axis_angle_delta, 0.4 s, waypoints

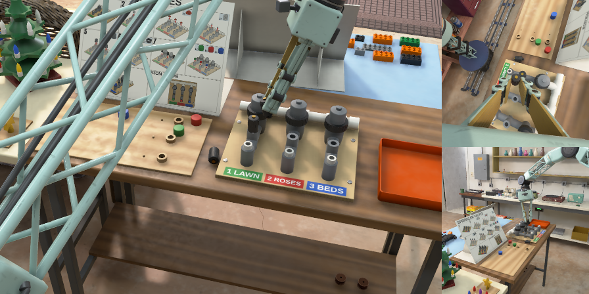R 705 -539 961, -12 40 -91, 95 -22 -22, 24. Base. Camera -273 -190 1662, 75 -18 -63, -21 -98 3

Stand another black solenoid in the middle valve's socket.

position: -2.3 -5.5 -2.4; rotation: 0.63 -0.76 -0.19 17.9; gripper: 2.0
base: 0.0 0.0 0.0
